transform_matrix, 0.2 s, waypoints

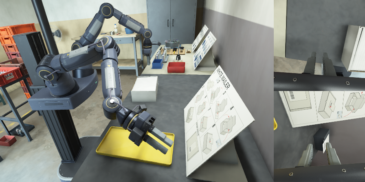R 629 -576 142, 81 -41 -41, 41 -8 91, 30. L 553 274 147, 0 0 -100, -8 -100 0, 16. Base. Camera 607 -955 541, -12 88 -46, 99 9 -9
right matrix: 0.408 0.413 0.814 0.629 0.907 -0.079 -0.414 -0.576 -0.107 0.907 -0.407 0.142; gripper: 0.030
left matrix: 0.997 -0.082 0.005 0.553 -0.082 -0.997 -0.003 0.274 0.005 0.003 -1.000 0.147; gripper: 0.016
base: 0.000 0.000 0.000

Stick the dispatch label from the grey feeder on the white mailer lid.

right matrix: 0.408 0.413 0.814 0.631 0.907 -0.080 -0.413 -0.579 -0.106 0.907 -0.407 0.139
left matrix: 0.997 -0.083 0.003 0.555 -0.083 -0.997 0.000 0.271 0.003 0.000 -1.000 0.147
base: 0.007 -0.041 0.000
